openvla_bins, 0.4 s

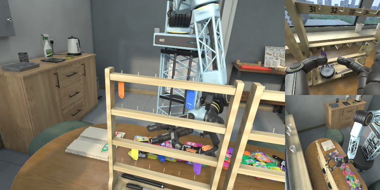R 128 160 476, -53 57 -63, -84 -24 49, 26, tips 0 -26 158, 30 125 157, 0 23 160, -30 125 157. Camera 1227, 4 -93 -37

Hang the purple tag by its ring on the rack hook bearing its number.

121 131 121 128 123 126 43 128 128 128 128 128 128 128 128 128 128 128 128
